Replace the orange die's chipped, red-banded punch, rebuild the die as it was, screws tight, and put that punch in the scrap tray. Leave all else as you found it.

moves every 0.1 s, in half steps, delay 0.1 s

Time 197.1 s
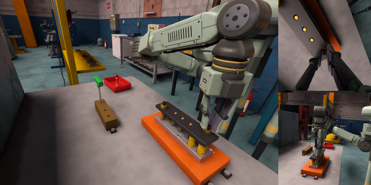C527 R549557323500600500600500492011e506524397

R500500500502612499500
R500500500500614500500e513452521
R500500500500612500500
R502500499500614500500e507478508
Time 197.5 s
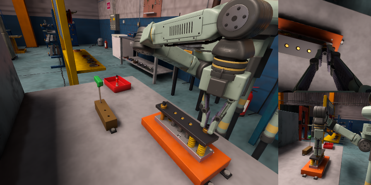C527 R550557323500600500563500422010e508516401

R502500499500612500500e503496501
R501500497500614500500e499504498
R501500497500614500500e499506496
R499500498499614498500e500500500
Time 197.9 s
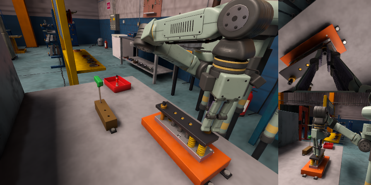C527 R550557323500600500486500401010e509513402

R499500498499614498500e500500500
R499500498500614500500e500498500
R499500498500614500500e499506496
R499500498500616500500e503496501
